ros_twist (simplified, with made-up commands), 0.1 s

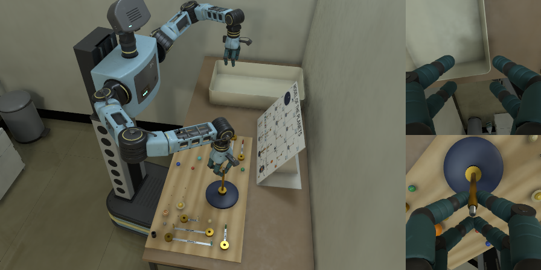R 523 -221 157, 0 0 -100, -52 -85 0, 3, tips 18 -10 130, 19 9 131, -19 5 130, -19 -4 130. L 387 371 272, 0 0 -100, 0 -100 0, 43, tips 19 30 131, 19 -29 131, -19 -29 131, -19 29 131. Base. Camera 739 -1008 1175, -24 66 -71, 94 34 0

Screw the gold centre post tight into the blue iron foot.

right_twist: {linear: {x: -0.017, y: -0.032, z: 0.000}, angular: {x: -0.01, y: 0.03, z: 1.72}}
right_gripper: {position: 0.000}
right_thumb: {thumb_x: 0.000, thumb_y: -0.108, thumb_z: 0.073}
right_index: {index_x: 0.000, index_y: 0.159, index_z: 0.149}
right_middle: {middle_x: 0.000, middle_y: 0.142, middle_z: 0.134}
right_ring: {ring_x: 0.000, ring_y: -0.142, ring_z: 0.139}
left_twist: {linear: {x: 0.000, y: 0.000, z: 0.000}, angular: {x: 0.00, y: 0.00, z: 0.00}}
left_gripper: {position: 0.043}
left_thumb: {thumb_x: 0.000, thumb_y: 0.000, thumb_z: 0.000}
left_index: {index_x: 0.000, index_y: 0.000, index_z: 0.000}
left_middle: {middle_x: 0.000, middle_y: 0.000, middle_z: 0.000}
left_ring: {ring_x: 0.000, ring_y: 0.000, ring_z: 0.000}
cmd_vel: {linear: {x: 0.000, y: 0.000}, angular: {z: 0.00}}
